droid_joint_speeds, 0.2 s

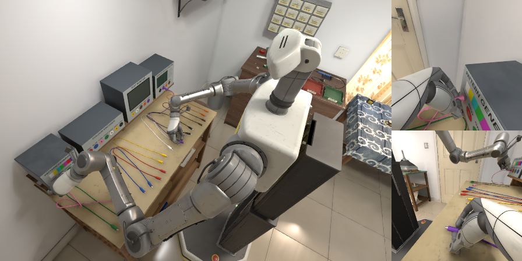R joints 34 42 -56 92 105 -72 -45, 425 -137 757, -55 7 -83, -1 100 9, 6, tips 17 35 122, 18 68 124, 7 46 80, -11 43 71. L joints 21 32 -24 92 -7 -87 132, 693 424 878, 60 -5 -80, 3 -100 9, 0, tips 18 -41 122, 19 -62 123, 7 -49 68, -11 -47 61. Torso joints 781. Base. Camera 97 532 1744, 22 -61 -76, -87 -48 13

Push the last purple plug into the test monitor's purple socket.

[-0.01, 0.00, 0.00, 0.01, -0.01, 0.01, 0.00, 0.98, 0.004, 0.016, 0.000, 0.002, -0.019, 0.000, 0.000, 0.000, 0.000, 0.000, 0.000, 0.000, -0.01, 0.00, 0.00, 0.02, 0.00, -0.01, 0.00, 1.00, -0.012, 0.085, 0.067, -0.023, -0.074, 0.081, 0.000, 0.000, 0.000, 0.000, 0.000, 0.000, 0.000, 0.000, 0.000, 0.00]
